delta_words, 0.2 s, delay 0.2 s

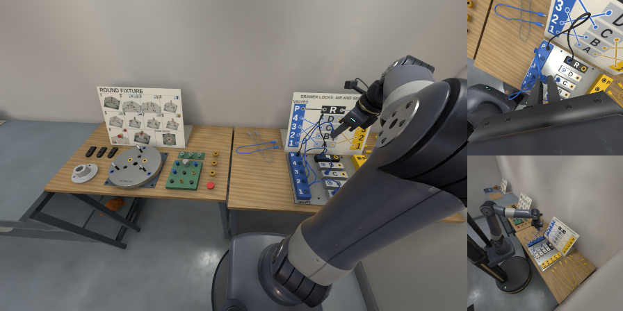R 363 390 419, -16 97 19, 75 -1 66, 12. Base. Camera 662, 0 78 63, 100 0 0

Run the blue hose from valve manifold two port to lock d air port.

R right 42 down 22 away 14 tipaway 8 ccw 16 tipleft 9 close 12 B500500500
